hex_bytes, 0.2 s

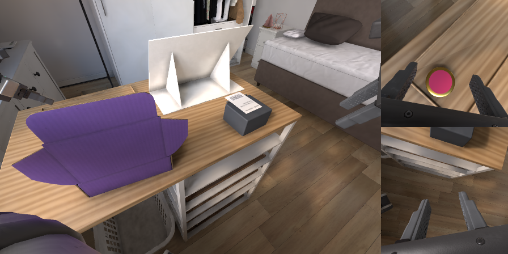R 318 206 256, -11 93 36, 54 -25 81, 44. L -540 332 495, 29 81 52, 88 0 -48, 82. Base. Head 22 44. Camera 1237, 0 69 72, 100 0 0

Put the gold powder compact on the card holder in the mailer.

8008008008008008009898057FD8098077FB80641B800800800800800
